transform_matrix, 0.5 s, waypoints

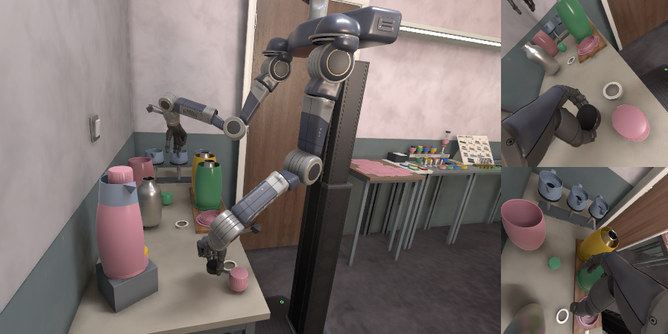R 500 -365 318, 13 20 -97, -45 -86 -24, 71, tips 15 4 124, 24 90 126, 6 89 125, -10 40 66, -21 39 60. L 368 186 83, -1 -4 -100, -18 98 -3, 50, tips 15 -15 125, 24 -79 125, 6 -80 125, -10 -42 57, -21 -41 52. Base. Camera 493 908 635, -27 -92 -29, -96 26 8
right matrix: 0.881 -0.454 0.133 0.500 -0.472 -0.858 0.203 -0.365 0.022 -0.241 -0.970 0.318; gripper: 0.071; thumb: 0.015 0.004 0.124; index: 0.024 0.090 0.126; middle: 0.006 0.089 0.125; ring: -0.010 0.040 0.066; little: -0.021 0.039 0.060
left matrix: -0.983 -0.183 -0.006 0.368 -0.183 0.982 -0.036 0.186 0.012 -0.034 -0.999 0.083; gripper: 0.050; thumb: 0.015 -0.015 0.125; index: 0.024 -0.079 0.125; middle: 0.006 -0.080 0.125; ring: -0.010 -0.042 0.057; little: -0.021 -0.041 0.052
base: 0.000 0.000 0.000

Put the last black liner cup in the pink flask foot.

right matrix: 0.934 -0.225 0.279 0.498 -0.338 -0.811 0.478 -0.307 0.118 -0.541 -0.833 0.332; gripper: 0.061; thumb: 0.015 0.005 0.125; index: 0.024 0.088 0.126; middle: 0.006 0.088 0.125; ring: -0.010 0.041 0.067
left matrix: -0.963 -0.263 -0.049 0.392 -0.240 0.930 -0.280 0.163 0.119 -0.258 -0.959 0.161; gripper: 0.035; thumb: 0.016 -0.030 0.123; index: 0.023 -0.072 0.125; middle: 0.006 -0.072 0.124; little: -0.021 -0.041 0.051
